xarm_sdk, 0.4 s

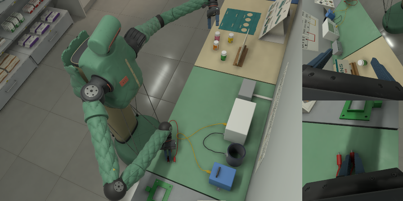R 536 -268 17, 31 -59 -74, -89 -46 0, 12. L 454 687 296, 31 -71 -63, -61 36 -71, 110. Base. Camera 967 -737 1649, -38 41 -83, 87 47 -16
right.set_servo_cartesian([536.0, -268.1, 17.0, -180.0, -42.0, -62.5])
right.set_gripper_position(94)
left.set_servo_cartesian([454.4, 687.3, 295.9, -131.8, -18.5, -140.4])
left.set_gripper_position(850)
base.move(0.0, 0.0, 0.0)

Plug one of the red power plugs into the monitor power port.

right.set_servo_cartesian([541.4, -255.1, 50.0, -180.1, -42.1, -60.5])
right.set_gripper_position(0)
left.set_servo_cartesian([454.2, 686.9, 296.2, -131.9, -18.4, -140.5])
